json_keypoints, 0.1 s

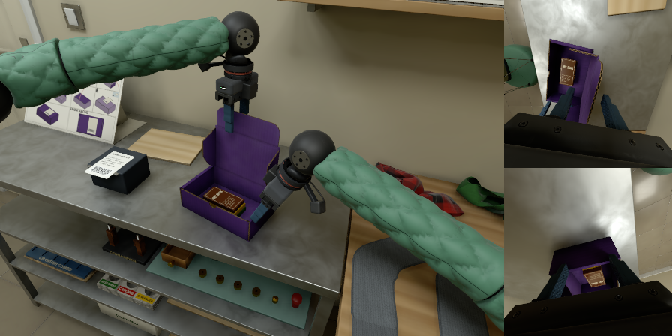R 764 -2 74, 9 41 -91, -97 24 1, 75. L 873 122 221, -2 1 -100, 98 -22 -2, 50. Base. Camera 242 -136 563, 78 26 -57, 35 -94 5
{"right": {"points": [752.6, -51.9, 182.7, 809.8, -13.5, 73.6, 717.6, 9.3, 74.6]}, "left": {"points": [875.3, 121.6, 341.4, 907.6, 114.9, 220.9, 839.2, 130.0, 222.0]}, "base": [0.0, 0.0, 0.000]}

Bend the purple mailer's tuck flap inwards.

{"right": {"points": [752.7, -48.5, 171.1, 810.6, -11.9, 61.7, 718.1, 10.2, 61.5]}, "left": {"points": [875.8, 122.5, 340.9, 888.4, 119.9, 220.7, 859.1, 126.4, 221.2]}}
